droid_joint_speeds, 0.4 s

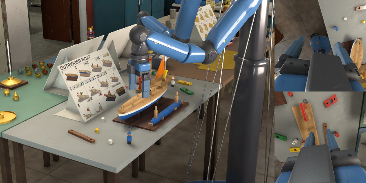R joints 81 9 99 10 -112 -108, 179 -600 183, 15 8 -98, 51 -86 1, 36. L joints -6 35 81 0 -115 6, 617 163 289, 0 0 -100, 0 -100 0, 94. Torso joints 824. Base. Camera 1439 1610 901, -46 -82 -35, -87 49 0

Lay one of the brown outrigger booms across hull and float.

[0.34, 0.31, -0.84, 0.00, 0.43, -0.40, 0.61, 0.00, 0.00, -0.01, 0.00, 0.00, 0.00, 0.00, 0.000, 0.000, 0.000, 0.000]
